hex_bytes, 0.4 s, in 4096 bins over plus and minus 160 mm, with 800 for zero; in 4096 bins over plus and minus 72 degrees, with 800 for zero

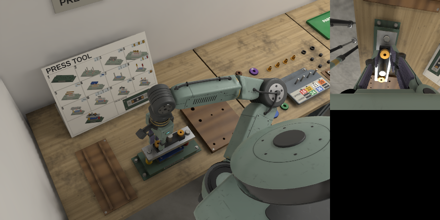R 35 927 508, 1 100 -1, -61 1 79, 28. Base. Camera 1931, 5 82 57, 100 -6 0

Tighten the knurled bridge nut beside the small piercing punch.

80180280B7FF7FD6C9ADD800800800
